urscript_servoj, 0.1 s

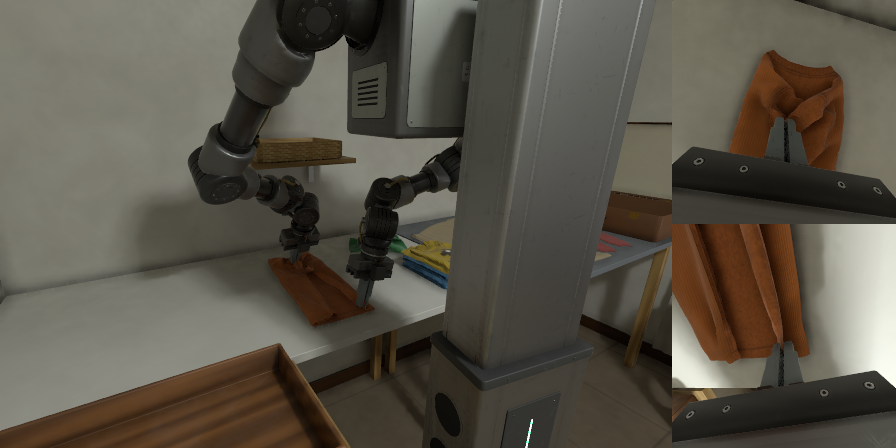R joints 41 -1 -101 85 -58 -45 153, 263 74 784, 0 21 -98, 15 -97 -21, 3. L joints 40 25 -76 81 -33 -59 112, 547 180 807, 47 8 -88, 15 -99 0, 3. Torso joints 904. Base. Camera -457 418 1234, 90 -34 -29, -35 -94 0
servoj([0.7235, -0.0175, -1.7600, 1.4804, -1.0060, -0.7798, 2.6726]) # right
rq_move(248) # right
servoj([0.6947, 0.4360, -1.3288, 1.4074, -0.5751, -1.0334, 1.9597]) # left
rq_move(248) # left
set_torso([0.904])
set_base([0.000, 0.000, 0.0000])

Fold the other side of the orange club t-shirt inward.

servoj([0.7234, -0.0165, -1.7602, 1.4808, -1.0033, -0.7787, 2.6702]) # right
rq_move(255) # right
servoj([0.6906, 0.4363, -1.3409, 1.3920, -0.5486, -1.0182, 1.9492]) # left
rq_move(255) # left
set_base([0.000, 0.000, -0.0004])
